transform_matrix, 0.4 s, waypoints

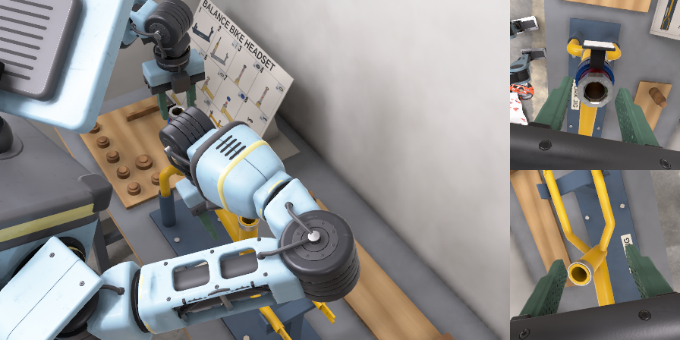R 382 -219 336, 18 -27 -95, -92 31 -26, 65. L 510 62 345, 1 -1 -100, 93 -36 1, 47. Base. Camera -160 -758 1276, 51 46 -73, 68 -73 2
right matrix: -0.361 -0.915 0.178 0.382 -0.912 0.306 -0.274 -0.219 0.196 -0.261 -0.945 0.336; gripper: 0.065
left matrix: 0.355 0.935 0.010 0.510 0.935 -0.355 -0.008 0.062 -0.004 0.012 -1.000 0.345; gripper: 0.047
base: 0.000 0.000 0.000

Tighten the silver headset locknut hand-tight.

right matrix: -0.361 -0.916 0.177 0.381 -0.912 0.306 -0.274 -0.219 0.196 -0.260 -0.945 0.335
left matrix: 0.437 0.899 0.007 0.510 0.899 -0.437 -0.011 0.062 -0.006 0.011 -1.000 0.345; gripper: 0.026
